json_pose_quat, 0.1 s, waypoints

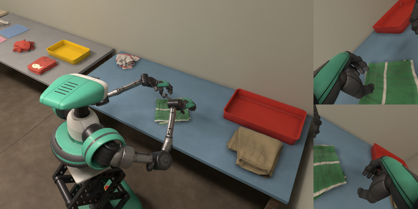R 657 -95 170, 20 9 -98, 97 11 21, 34, tips 15 22 124, 21 71 125, 4 72 125, -12 72 121, -28 74 110. L 656 99 169, 20 -12 -97, -97 10 -22, 34, tips 15 -22 124, 21 -71 125, 4 -72 125, -12 -71 122, -28 -74 109. Base. Camera -153 -916 1296, 42 60 -68, 80 -60 -3
{"right": {"position": [0.657, -0.095, 0.170], "rotation": [0.044, 0.661, 0.743, 0.100], "gripper": 0.034, "thumb": [0.015, 0.022, 0.124], "index": [0.021, 0.071, 0.125], "middle": [0.004, 0.072, 0.125], "ring": [-0.012, 0.072, 0.121], "little": [-0.028, 0.074, 0.110]}, "left": {"position": [0.656, 0.099, 0.169], "rotation": [0.035, -0.659, 0.742, -0.115], "gripper": 0.034, "thumb": [0.015, -0.022, 0.124], "index": [0.021, -0.071, 0.125], "middle": [0.004, -0.072, 0.125], "ring": [-0.012, -0.071, 0.122], "little": [-0.028, -0.074, 0.109]}, "base": [0.000, 0.000, 0.000]}

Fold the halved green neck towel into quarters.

{"right": {"position": [0.658, -0.096, 0.168], "rotation": [0.044, 0.661, 0.743, 0.099], "gripper": 0.035, "thumb": [0.015, 0.022, 0.125], "index": [0.021, 0.072, 0.125]}, "left": {"position": [0.657, 0.098, 0.168]}, "base": [-0.002, 0.079, -0.139]}
